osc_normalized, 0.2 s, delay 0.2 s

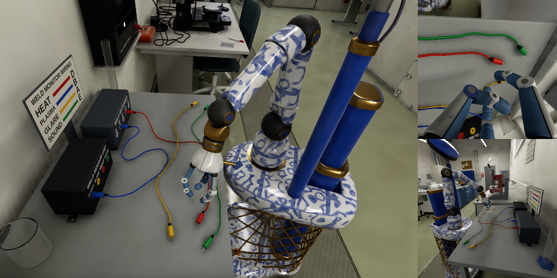R 251 360 64, 7 39 -92, 15 90 40, 33, tips 0 28 103, 20 11 147, -20 11 146. Base. Camera 131 776 650, 19 -74 -65, -95 -30 7

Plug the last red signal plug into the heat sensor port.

[-0.018, 0.019, -0.003, -0.004, 0.001, 0.007, 0.53, 0.000, 0.000, 0.000, 0.000, 0.000, 0.000, 0.000, 0.000, 0.000, 0.000, 0.000, 0.000]
